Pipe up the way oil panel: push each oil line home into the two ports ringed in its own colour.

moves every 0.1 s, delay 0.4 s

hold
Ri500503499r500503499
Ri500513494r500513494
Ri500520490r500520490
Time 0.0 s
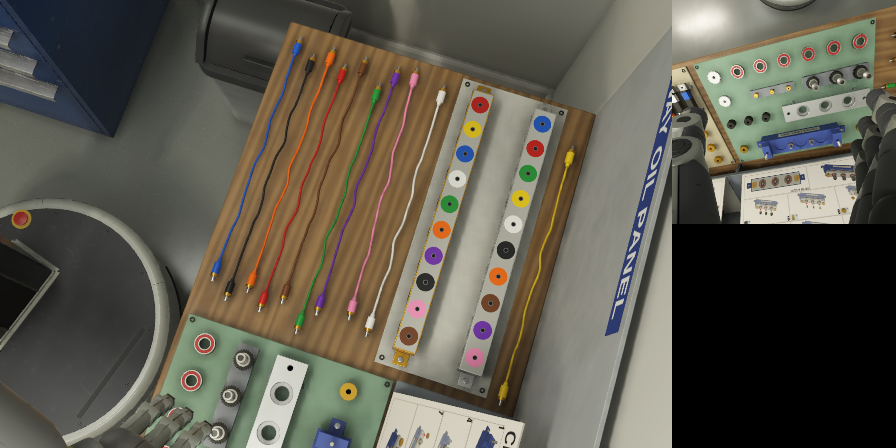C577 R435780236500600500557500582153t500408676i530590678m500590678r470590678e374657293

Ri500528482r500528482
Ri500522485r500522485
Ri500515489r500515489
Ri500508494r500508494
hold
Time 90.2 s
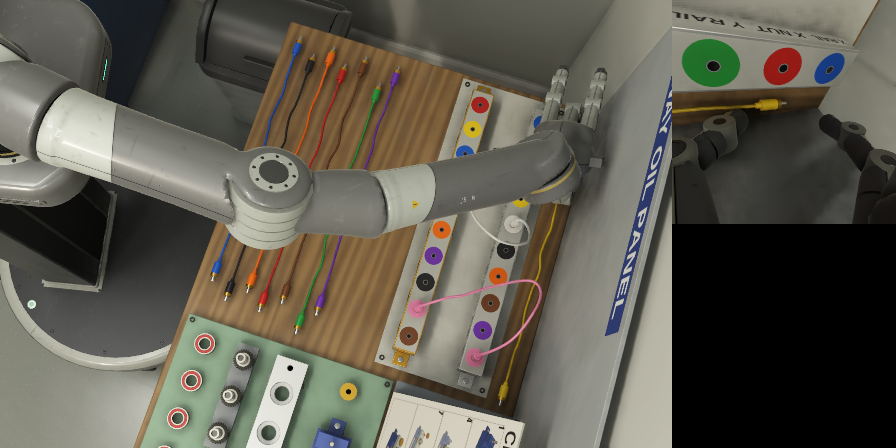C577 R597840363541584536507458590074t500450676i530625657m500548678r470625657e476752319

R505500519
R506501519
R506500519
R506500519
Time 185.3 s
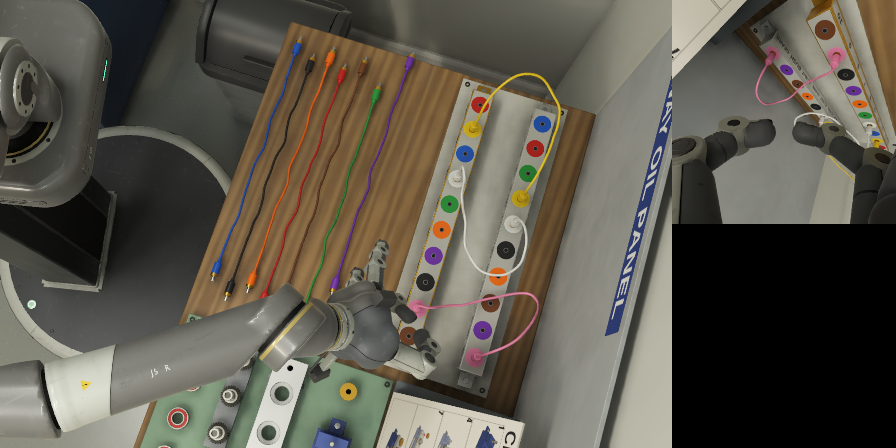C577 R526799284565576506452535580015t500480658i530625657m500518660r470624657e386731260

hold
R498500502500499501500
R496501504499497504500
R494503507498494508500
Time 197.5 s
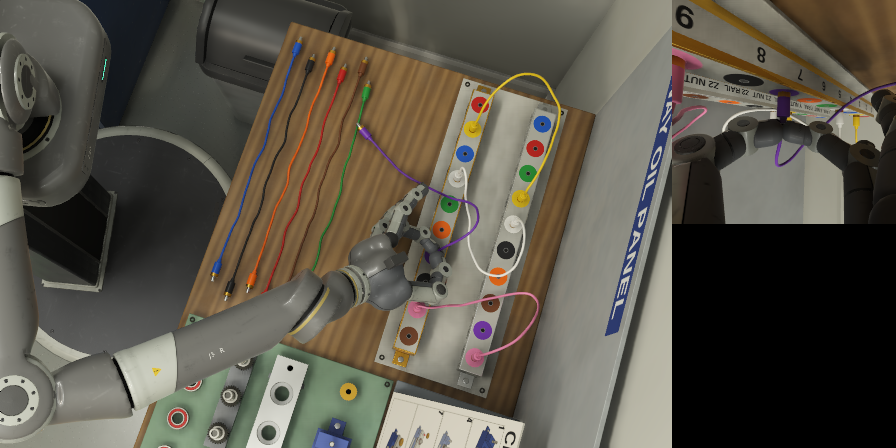C577 R538833319574555539454500589000t500488659i530595677m500507661r470594677e398765261

Rt500492500m500511499r500516490
Rt500492500i500512490m500510500r500515488
Rt500496500i500506495m500504500r500510492
Rt500499500
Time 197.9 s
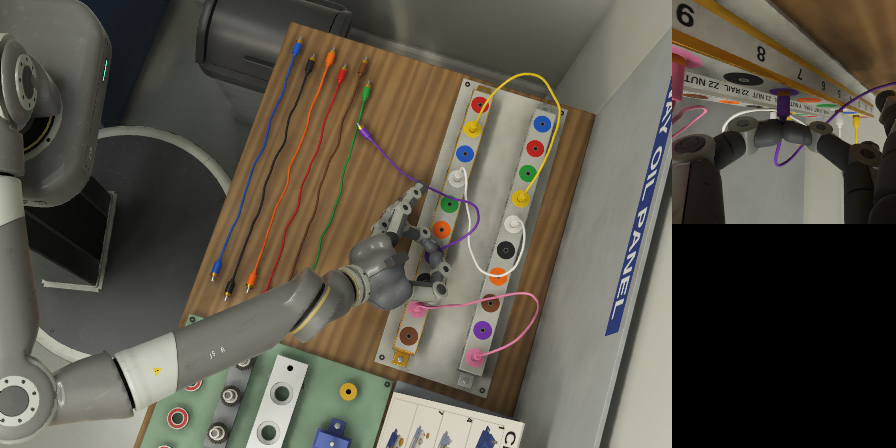C577 R538834319574556538454500589001t500486657i530610668m500510660r470609669e398765261

hold
Rt500501500
R499498499
R497494497499500501500
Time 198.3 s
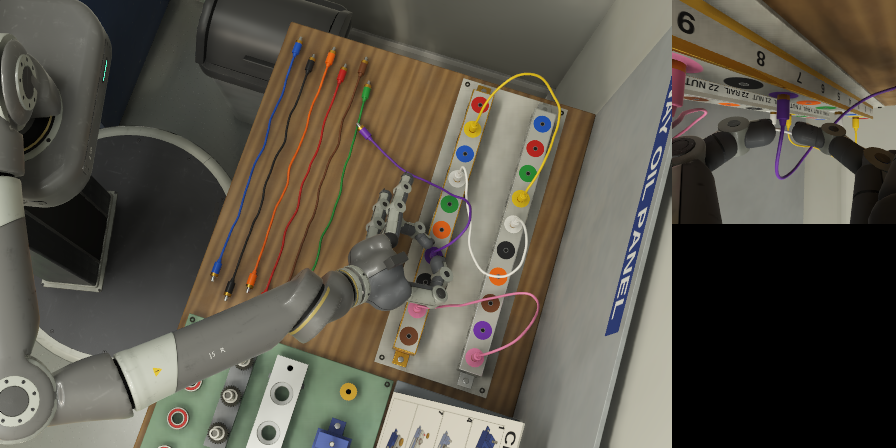C577 R537834319574556538454500589016t500479658i530623658m500518660r470622659e398765261

R495488494497500501500e495491498
R494484490492500502500
R495481487488501503500
R496478486486500504500
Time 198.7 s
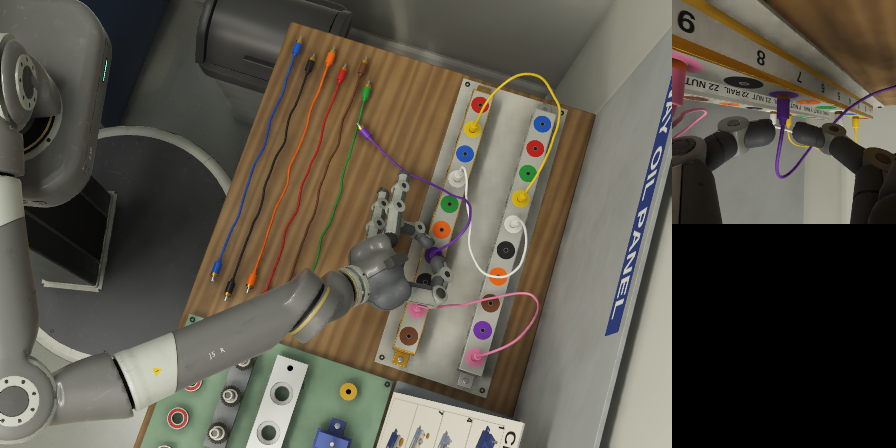C577 R537833318574556538454500589015t500480658i530625657m500518660r470624657e397763260

R496476486485500505500e506462498
R497473487485500505500e508462501
R497472488485500504500e508458503
R497471487485500504500e508456505
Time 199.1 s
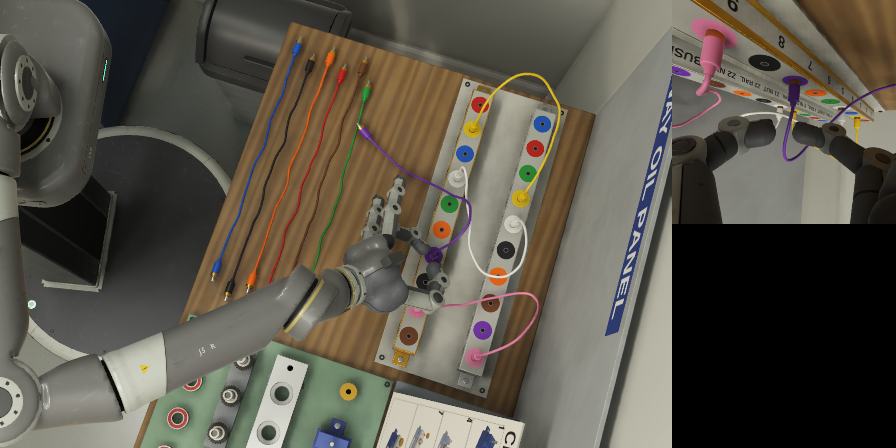C577 R535826313572563530454511588015t500480658i530625657m500518660r470624657e397752259

R496471487487500504500
R497475489491500503500
R498484493494500502500
R500492497497500501500
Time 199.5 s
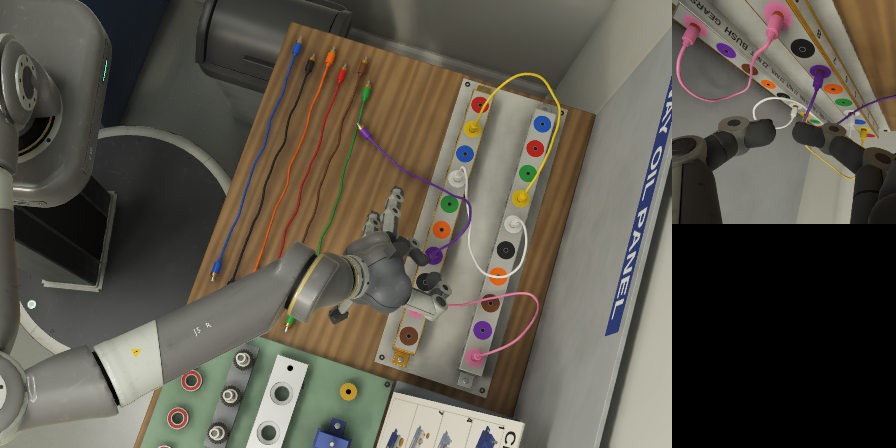C577 R533814307567573514453528584015t500480658i530625657m500518660r470624657e399734260

hold
hold
hold
R498500505499497502500t500498500m500501500
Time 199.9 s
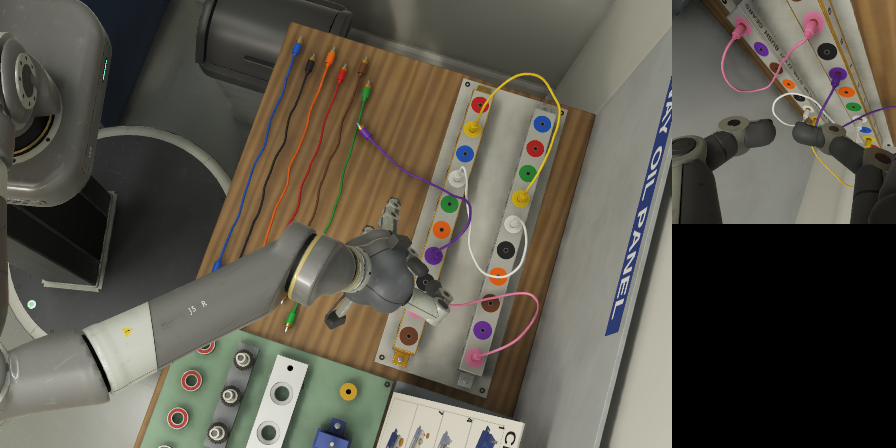C577 R532805302564577504452536580015t500480658i530625657m500518660r470624657e400723262

R497499511498493504500
R496499516497490506500e510490505
R494500520496487508500e512491505
R494500523496486509500
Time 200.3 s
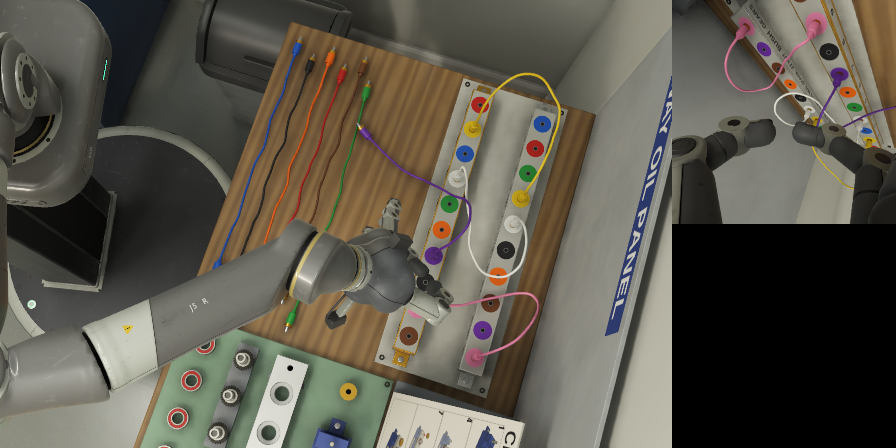C577 R531804304562578505448536577016t500479658i530625657m500518660r470624657e401722263

R494499524496486509500
R494500525496485509500
R493500525496485509500
R493501525497485509500e521501506
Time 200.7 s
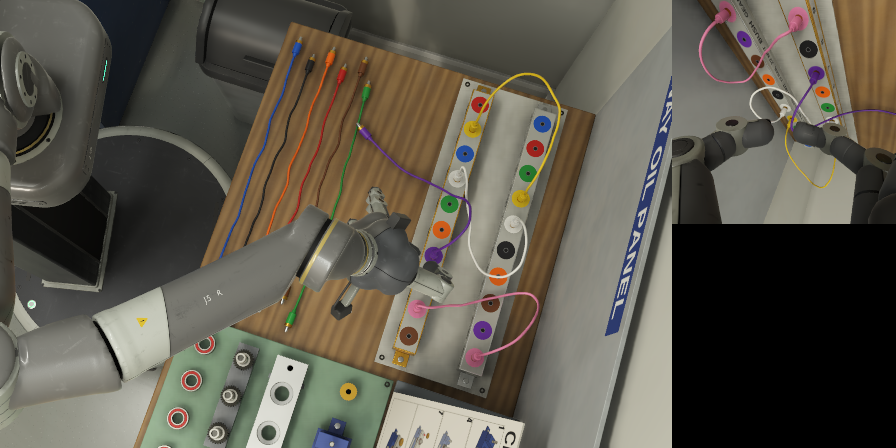C577 R529804312553584511432534565018t500478658i530625657m500519660r470624657e406717265

R494503527497485509500e523503507
R493506528496485509500e526501510
R493507529496485509500e528500512
R492509530496485509500e529500513
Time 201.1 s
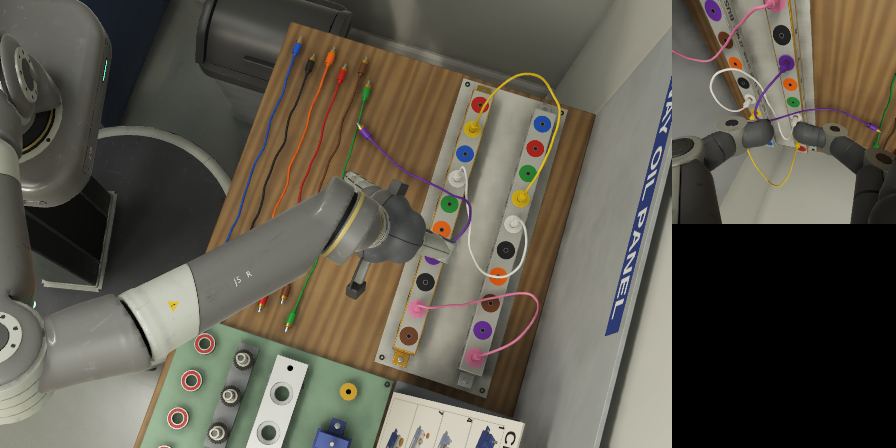C577 R525805323537591516415527546018t500478658i530625657m500519660r470624657e415715268

R492512531496486509500e531502515
R491515534496486509500e533504517
R490518536496485509500e535506520
R490519537496485509500e536507523
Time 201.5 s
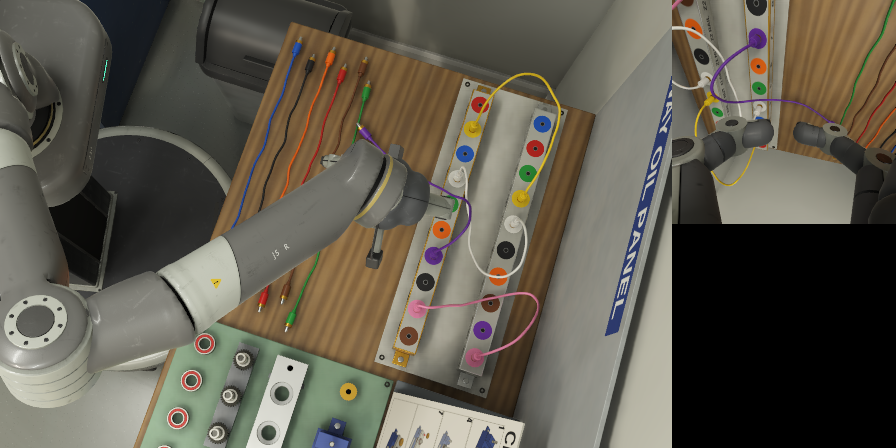C577 R522808336520596518404516523018t500478658i530625657m500519660r470624657e427715273

R490520537496485508500e536509525
R490519537496485508500e535509527
R490520537496486509500e535511530
R491519535496487508500e534513532
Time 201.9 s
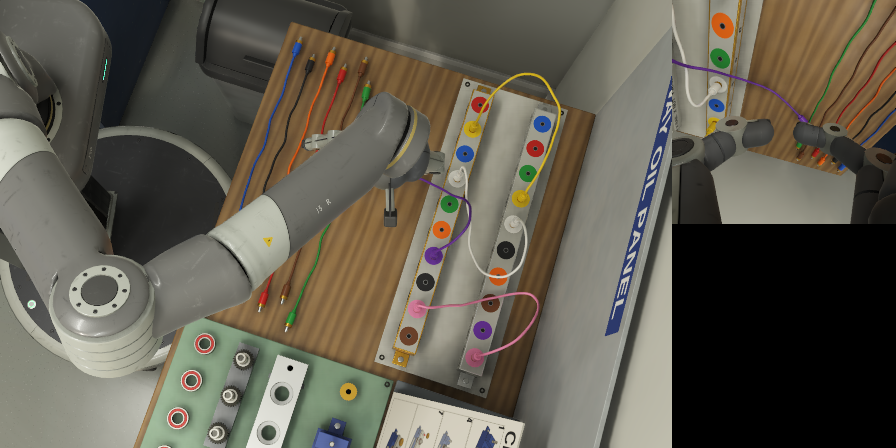C577 R517817354501599514400501496018t500478658i530625657m500519660r470624657e443718282

R491517532496487507500e529513530
R493513525497490506500
R495509516498494504500
R498504507
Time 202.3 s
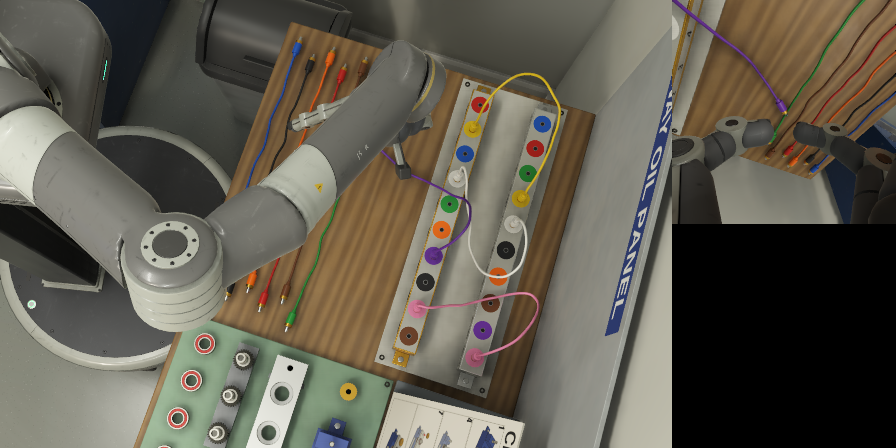C577 R513825368487599507403489478018t500478658i530625657m500519660r470624657e458723295

R499501502500499500500
R500499500
hold
hold
